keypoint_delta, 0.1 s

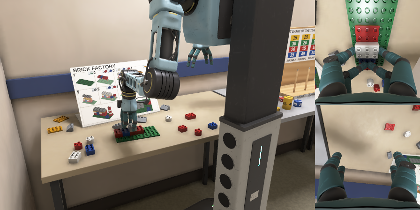R 222 254 1306, 0 100 0, -84 0 -55, 112, tips 19 -66 131, 19 66 131, -19 66 131, -19 -66 131. L -138 466 990, -8 100 -2, 30 0 -95, 42, tips 18 28 130, 19 -30 131, -19 -6 125, -19 6 125. Base. Camera 510, -1 35 94, 100 2 0

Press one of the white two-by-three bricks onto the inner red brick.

R499500500 L500498501501500492497500504t500504500i500496500m500496500r500504500 B500500500
